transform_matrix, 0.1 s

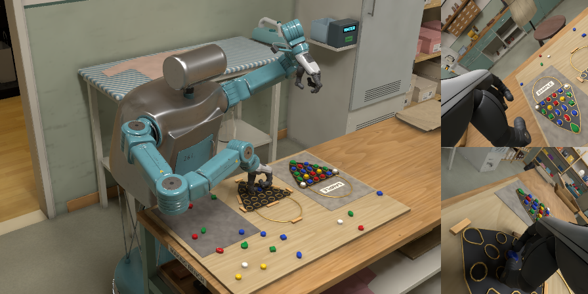R 449 17 835, 0 0 -100, 26 96 0, 7, tips 18 31 106, 18 62 108, 6 43 74. L 450 292 1116, 0 -1 -100, -98 19 -1, 21, tips 16 -22 107, 17 -72 108, 6 -44 74. Base. Camera 1322 -1333 1842, -54 70 -46, 79 62 1
right matrix: -0.965 0.263 0.003 0.449 0.263 0.965 0.001 0.017 -0.003 0.002 -1.000 0.835; gripper: 0.007; thumb: 0.018 0.031 0.106; index: 0.018 0.062 0.108; middle: 0.006 0.043 0.074
left matrix: -0.194 -0.981 0.004 0.450 -0.981 0.194 -0.005 0.292 0.004 -0.005 -1.000 1.116; gripper: 0.021; thumb: 0.016 -0.022 0.107; index: 0.017 -0.072 0.108; middle: 0.006 -0.044 0.074
base: 0.000 0.000 0.000

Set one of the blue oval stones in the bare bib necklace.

right gripper: 0.002; thumb: 0.018 0.033 0.106; index: 0.019 0.057 0.108
left matrix: -0.194 -0.981 0.004 0.451 -0.981 0.194 -0.005 0.291 0.004 -0.005 -1.000 1.115; index: 0.016 -0.072 0.108; middle: 0.006 -0.044 0.073
base: 0.000 0.000 0.001
